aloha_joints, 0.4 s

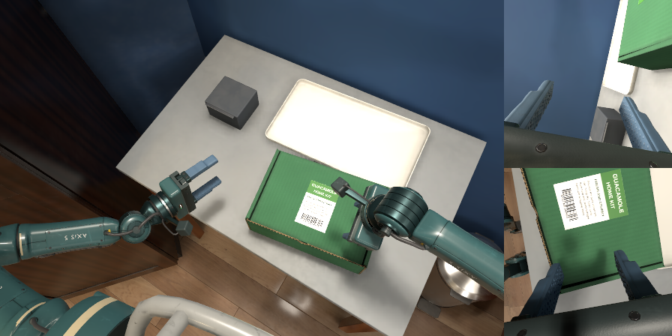R joints 92 40 -93 112 -93 73 -16, 443 -87 198, 15 23 -96, 99 -5 14, 62. L joints 64 86 -102 131 -59 -29 41, 444 242 205, 88 -46 -16, -16 4 -99, 80. Torso joints 475. Base. Camera 190 -40 946, 36 25 -90, 37 -92 -10
[1.120, 1.499, -1.780, 2.295, -1.035, -0.508, 0.714, 0.73, 1.612, 0.697, -1.625, 1.953, -1.622, 1.269, -0.271, 0.56, 0.475, 0.000, 0.000, 0.000]

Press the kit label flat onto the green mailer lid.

[1.119, 1.498, -1.780, 2.293, -1.036, -0.508, 0.716, 0.73, 1.648, 0.940, -1.572, 2.002, -1.518, 1.342, -0.472, 0.74, 0.475, 0.000, 0.000, 0.000]
